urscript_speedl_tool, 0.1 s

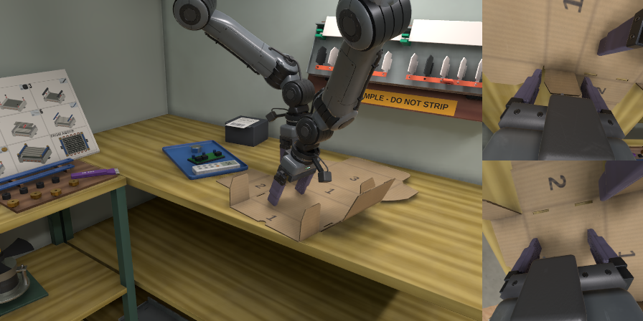R 119 493 1074, -25 93 28, 74 0 67, 94. L 158 465 1203, 2 100 -3, -75 0 -66, 80. Base. Camera 512, 0 35 94, 100 0 0

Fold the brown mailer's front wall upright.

speedl(in_tool([0.000, 0.000, 0.000, 0.00, 0.00, 0.00]), a=5) # right
rq_move(0) # right
speedl(in_tool([-0.003, 0.021, 0.007, 0.00, 0.00, 0.00]), a=5) # left
rq_move(38) # left
set_base([0.000, 0.000, 0.00])
